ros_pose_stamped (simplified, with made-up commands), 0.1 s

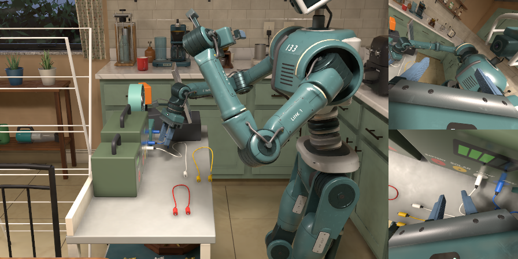R 539 -250 904, 33 12 -94, 49 -87 6, 38. L 334 120 1335, -37 -92 -13, -88 30 38, 110. Base. Camera 424 1393 1494, 0 -95 -31, -100 1 0
right_pose: {position: {x: 0.5388, y: -0.2505, z: 0.9037}, orientation: {x: -0.949, y: -0.258, z: -0.178, w: 0.015}}
right_gripper: {position: 0.0384}
left_pose: {position: {x: 0.3336, y: 0.1203, z: 1.3353}, orientation: {x: 0.535, y: -0.527, z: 0.257, w: 0.608}}
left_gripper: {position: 0.1100}
base: {forward: 0.0000, left: 0.0000, turn_left: 0.000}

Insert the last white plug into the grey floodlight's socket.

right_pose: {position: {x: 0.5140, y: -0.2193, z: 0.9009}, orientation: {x: -0.905, y: -0.396, z: -0.152, w: 0.042}}
right_gripper: {position: 0.0414}
base: {forward: 0.0002, left: 0.0000, turn_left: 0.000}
